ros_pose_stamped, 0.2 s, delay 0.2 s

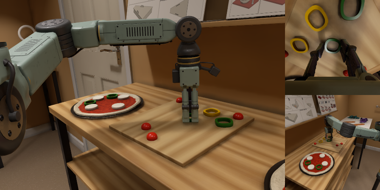R 707 168 32, 0 0 -100, -52 -86 0, 49. Base. Camera 344 -388 300, 35 89 -29, 92 -38 -8
pose: {position: {x: 0.7075, y: 0.1682, z: 0.0318}, orientation: {x: 0.964, y: -0.267, z: 0.000, w: 0.000}}
gripper: {position: 0.0491}
base: {forward: 0.0000, left: 0.0000, turn_left: 0.000}

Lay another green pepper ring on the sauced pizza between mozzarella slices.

pose: {position: {x: 0.7074, y: 0.1681, z: 0.0369}, orientation: {x: 0.964, y: -0.268, z: 0.001, w: 0.000}}
gripper: {position: 0.0446}
base: {forward: -0.0001, left: 0.0000, turn_left: 0.000}
